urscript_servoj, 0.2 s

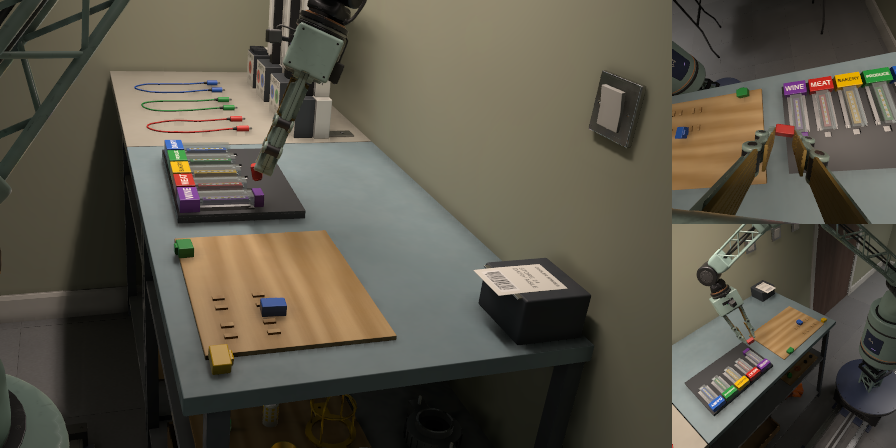R joints 23 47 82 13 71 -122, 784 -245 981, -21 32 -92, 98 8 -20, 35. Torso joints 113. Base. Camera -480 -344 1438, 91 -2 -41, 1 -100 9
servoj([0.4023, 0.8154, 1.4337, 0.2216, 1.2352, -2.1285])
rq_move(205)
set_torso([0.113])
set_base([0.000, 0.000, 0.0000])

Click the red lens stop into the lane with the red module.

servoj([0.4206, 0.8868, 1.3251, 0.3278, 1.2977, -2.3056])
rq_move(255)
set_base([0.000, 0.000, 0.0005])
